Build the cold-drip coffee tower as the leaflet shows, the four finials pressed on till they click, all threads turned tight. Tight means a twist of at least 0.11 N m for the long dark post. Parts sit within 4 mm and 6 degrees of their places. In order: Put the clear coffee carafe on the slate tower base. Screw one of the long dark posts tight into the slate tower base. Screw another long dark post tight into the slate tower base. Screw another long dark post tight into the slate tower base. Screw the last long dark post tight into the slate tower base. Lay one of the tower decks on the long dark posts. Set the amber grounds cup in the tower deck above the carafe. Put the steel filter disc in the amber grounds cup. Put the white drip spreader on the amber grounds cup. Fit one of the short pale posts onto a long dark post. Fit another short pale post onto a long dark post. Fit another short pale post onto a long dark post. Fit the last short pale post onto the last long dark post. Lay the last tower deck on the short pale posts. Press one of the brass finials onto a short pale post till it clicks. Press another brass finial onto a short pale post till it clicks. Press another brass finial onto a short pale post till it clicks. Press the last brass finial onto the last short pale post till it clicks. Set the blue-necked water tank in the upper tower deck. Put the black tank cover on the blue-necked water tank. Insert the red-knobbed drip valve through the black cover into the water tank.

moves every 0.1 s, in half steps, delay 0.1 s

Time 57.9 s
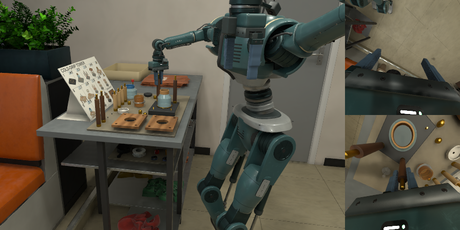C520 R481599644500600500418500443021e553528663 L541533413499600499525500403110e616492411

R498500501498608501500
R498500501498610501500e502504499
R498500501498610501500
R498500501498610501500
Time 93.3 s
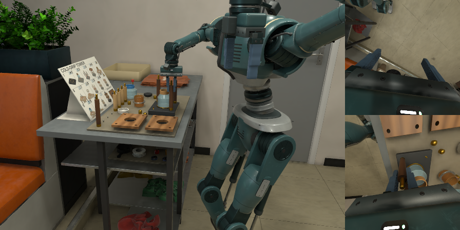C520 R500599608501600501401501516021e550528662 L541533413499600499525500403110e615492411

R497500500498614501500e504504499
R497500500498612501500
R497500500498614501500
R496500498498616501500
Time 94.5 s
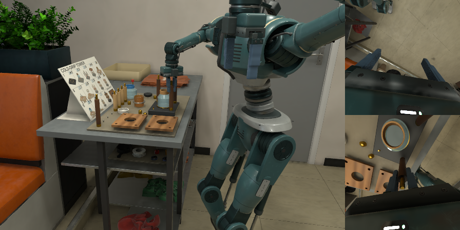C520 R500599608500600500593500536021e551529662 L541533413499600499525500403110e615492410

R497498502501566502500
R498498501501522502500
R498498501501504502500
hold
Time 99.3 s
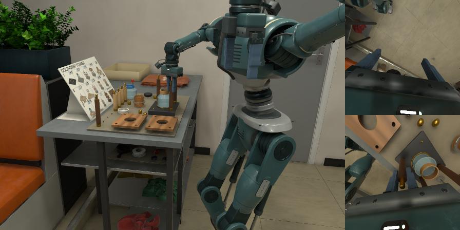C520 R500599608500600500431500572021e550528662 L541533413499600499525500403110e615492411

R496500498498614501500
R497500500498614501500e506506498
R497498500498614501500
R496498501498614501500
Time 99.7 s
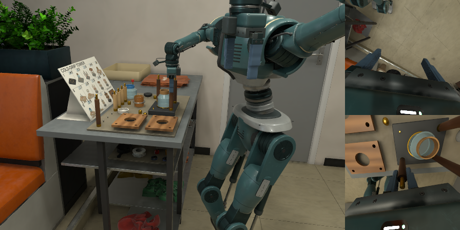C520 R500599608500600500511500599021e551529662 L541533413499600499525500403110e615492411

R496498501498614501500
R496498501498614501500e504504499
R496498501498614501500
R496498501500616503500
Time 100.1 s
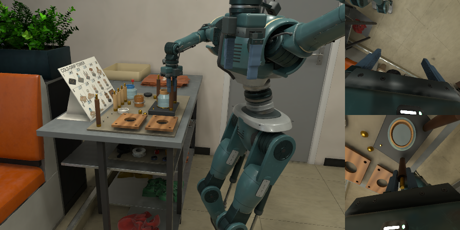C520 R500599608500600500583500556021e550529662 L541533413499600499525500403110e615492411

R497498502500606503500
R497498502500566503500
hold
hold
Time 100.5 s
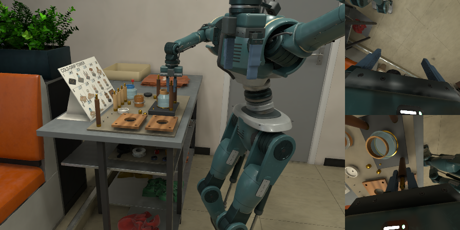C520 R500599608500600500599500487021e550529662 L541533413499600499525500403110e615492411

hold
R498498501501498502510
R498498501501488502500
R498498501498448501500e507506499
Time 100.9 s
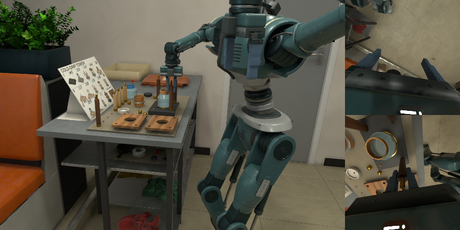C520 R500599608500600501599500487027e550529662 L541533413499600499525500403110e615492411

R500500500498408501500
R500500500500392500500
R500502500500386500500
R500500500501386502500e502502499
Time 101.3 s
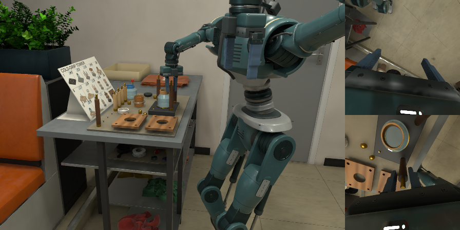C520 R500599608500600500585500552031e551529662 L541533413499600499525500403110e615492411

R501500502501386502500
R500500500500386500500
R502500499500388500500
R500500500500388500500e500502497
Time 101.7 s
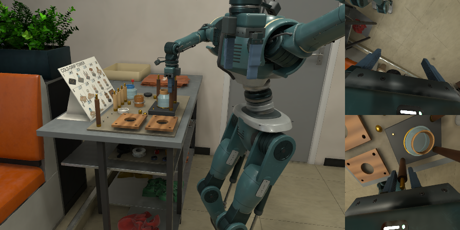C520 R500599608500600500515500599031e551528662 L541533413499600499525500403110e615492411

R500500500500386500500
R500500500500388500500
R501500502500386500500
R498500501500386500500
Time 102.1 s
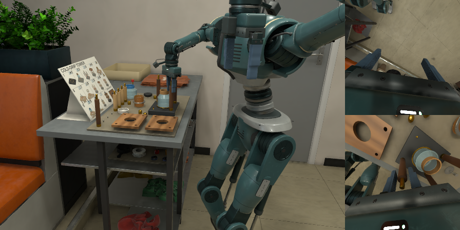C520 R500599608501600500434501575031e550528662 L541533413499600499525500403110e615492411

R500500500500388500500e499502498
R500500500500388500500
R500500500501388502500
R500500500500386500500
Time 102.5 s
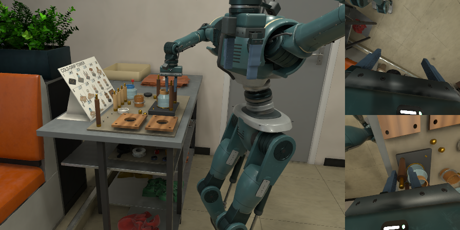C520 R500599608501600500400501498031e550528662 L541533413499600499525500403110e615492411

R500500500500388500500e500504500 Le499500498
R500500500500386500500
R500500500500386500500
R500500500500388500500
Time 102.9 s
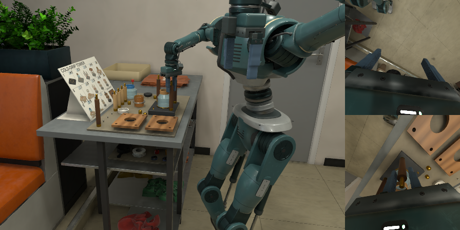C520 R500599608500600501437501423031e550528662 L541533413499600499525500403110e615492410

R500500500500388500500
R500500500500386500500e502502499
R500500500500394500479
R500500500500434500500
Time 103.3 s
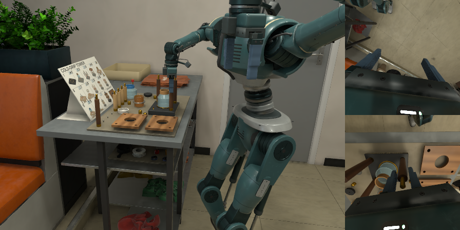C520 R500599608500600500517500402031e550527662 L541533413499600499525500403110e615492411

R500500500501484502470
R500500503503544500500
R500500503500592500500
R501500502500614500500e500506500 Le502500499
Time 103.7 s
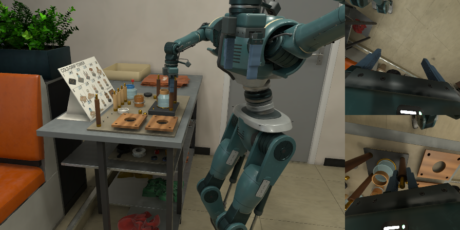C520 R500599608500600500512500401021e550527662 L541533413499600499525500403110e615492411

R500500500502616499500
R500500500500616500500
R500500500500616500500
R500500500500616500500
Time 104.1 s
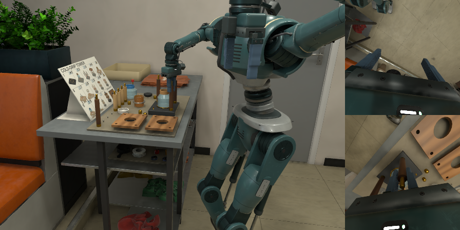C520 R500599608500600501430501429021e550527662 L541533413499600499525500403110e615492410

R500500500500616500500e503506500
R499500498500616500500 Le501496502
R499500498500618500500e504502499
R499500498498616501500
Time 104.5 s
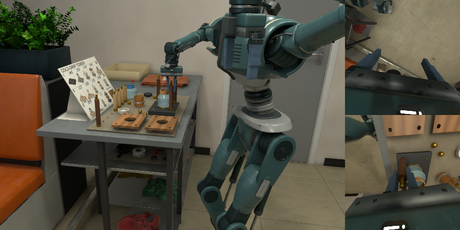C520 R500599608501600501400501509021e550528662 L541533413499600499525500403110e615492411

R499500498498618501500
R497500500498618501500
R496500498498616501500e504504499
R496498498498616501500
